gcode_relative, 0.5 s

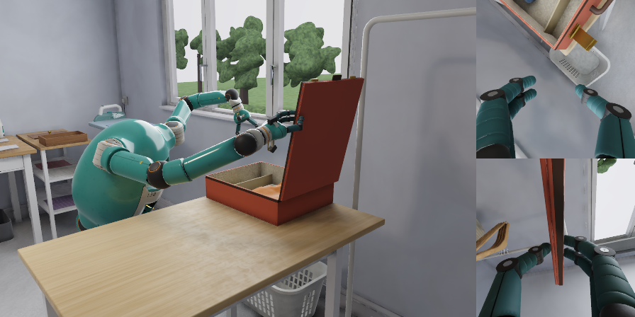R 783 -104 424, 49 83 25, -87 45 21, 16, tips 0 -15 144, 12 17 146, -12 18 146. L 404 495 225, 43 5 -90, -90 -11 -43, 61, tips 0 40 145, 12 -38 147, -12 -38 147. Base. Camera 1080 -1416 624, -35 90 -25, 93 36 -1

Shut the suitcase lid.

T1 G91 G1 X3.8 Y5.6 Z1.5 A0.0 B0.0 C0.0 S2.8
T1 M100 (thumb) 0.0 4.0 -0.6
T1 M100 (index) 0.0 -4.0 -0.9
T1 M100 (middle) 0.0 -4.4 -0.7
